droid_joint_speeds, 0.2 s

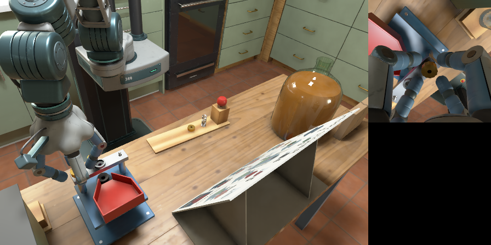R joints 35 -1 26 89 1 65 147, 531 -337 907, 0 0 -100, -100 4 0, 38, tips 0 -29 157, 28 0 157, 0 28 157, -28 0 157. Torso joints 517. Base. Camera 931 -387 1354, -57 49 -66, 62 78 5

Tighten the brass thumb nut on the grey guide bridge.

[0.24, -0.34, -0.02, -0.02, 0.02, 0.04, -2.01, 0.73, 0.000, 0.005, 0.001, -0.009, 0.000, -0.002, 0.000, 0.000, 0.000, 0.000, 0.000, 0.000, -0.001, 0.000, 0.000, 0.00]
